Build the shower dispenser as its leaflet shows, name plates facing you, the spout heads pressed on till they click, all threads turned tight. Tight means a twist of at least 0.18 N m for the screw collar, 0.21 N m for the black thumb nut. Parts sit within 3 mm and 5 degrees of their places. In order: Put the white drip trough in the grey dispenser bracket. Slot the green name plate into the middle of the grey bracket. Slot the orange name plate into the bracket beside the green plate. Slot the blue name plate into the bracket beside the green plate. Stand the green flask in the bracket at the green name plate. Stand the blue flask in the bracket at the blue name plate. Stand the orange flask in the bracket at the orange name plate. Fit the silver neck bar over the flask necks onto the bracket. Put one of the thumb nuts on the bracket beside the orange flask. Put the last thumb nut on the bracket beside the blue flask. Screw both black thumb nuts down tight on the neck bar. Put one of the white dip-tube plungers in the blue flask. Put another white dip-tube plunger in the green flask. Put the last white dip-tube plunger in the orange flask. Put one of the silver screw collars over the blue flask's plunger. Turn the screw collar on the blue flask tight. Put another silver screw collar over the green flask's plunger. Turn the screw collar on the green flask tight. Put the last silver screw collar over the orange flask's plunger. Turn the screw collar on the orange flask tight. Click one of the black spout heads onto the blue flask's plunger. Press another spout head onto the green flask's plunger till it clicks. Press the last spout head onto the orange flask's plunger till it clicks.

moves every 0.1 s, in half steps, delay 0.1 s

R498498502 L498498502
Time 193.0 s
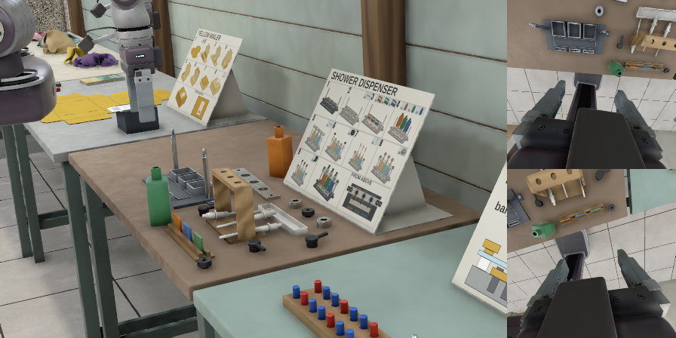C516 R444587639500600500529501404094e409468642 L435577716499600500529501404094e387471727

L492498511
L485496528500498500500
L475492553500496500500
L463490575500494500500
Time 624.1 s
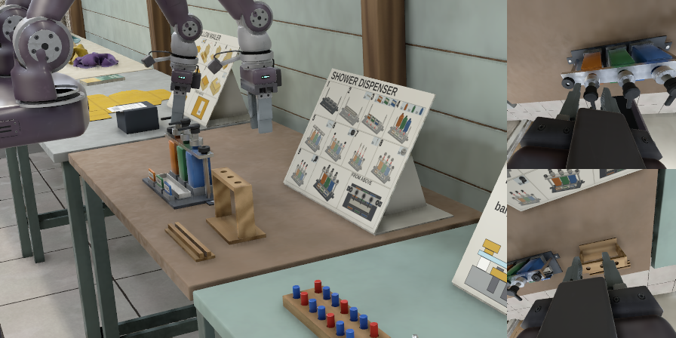C516 R498608680499600500532500405039e452500664 L445617761478598499506500400040e420503751

L498484499
L498466501
L492448508499500496500
L482436520501500490500
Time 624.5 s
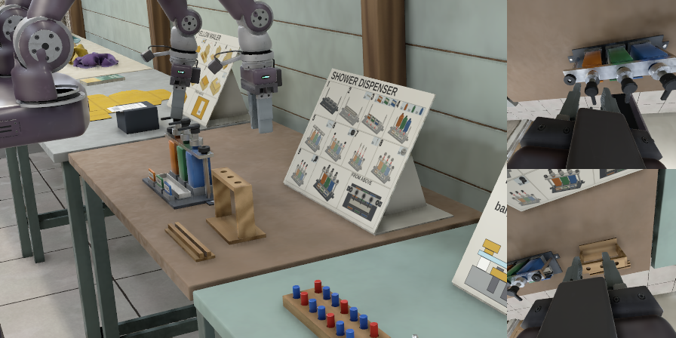C516 R498608680499600500532500405039e452500664 L444611762480598499506500400040e416499750

L470434535502500486500
L463438546501500482500
L462444548501500482500
L466452540502500484500
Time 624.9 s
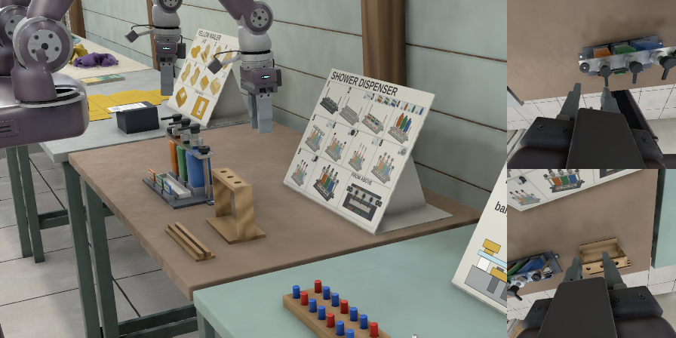C516 R498608680499600500532500405039e452500664 L439599769491600499506500400040e406490751

R498498499 L476464529501500488500
L485478519502500492500
L492490508
L495496503500500500500
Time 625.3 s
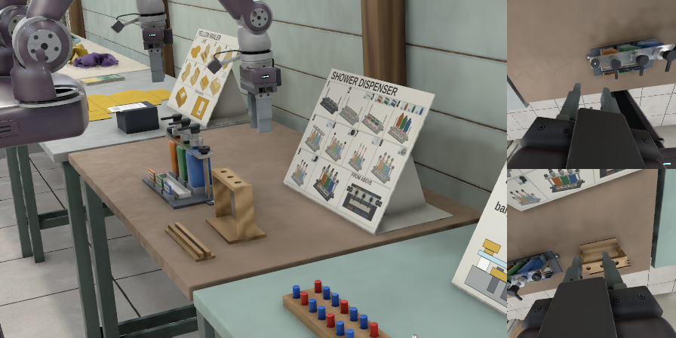C516 R497608680499600500532500405039e452500664 L434593775500600500505500400040e395483752

L498498499
hold
hold
hold
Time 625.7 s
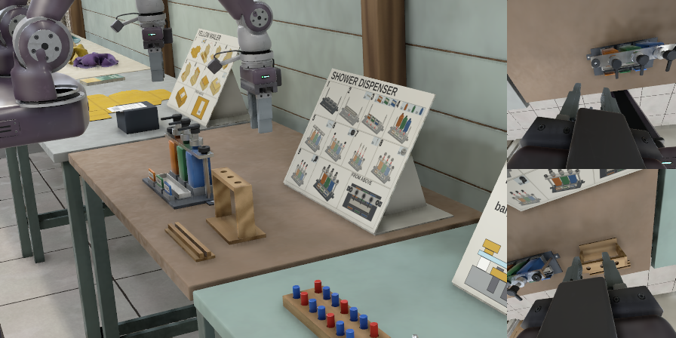C516 R497608680499600500532500405039e452500664 L434593775499600500505500400040e395483752

hold
hold
hold
hold
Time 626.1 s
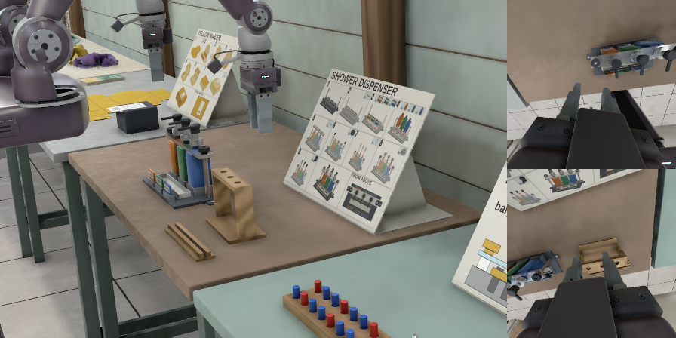C516 R497608680499600500532500405039e452500664 L434593775499600500505500400040e395483752

hold
hold
hold
hold
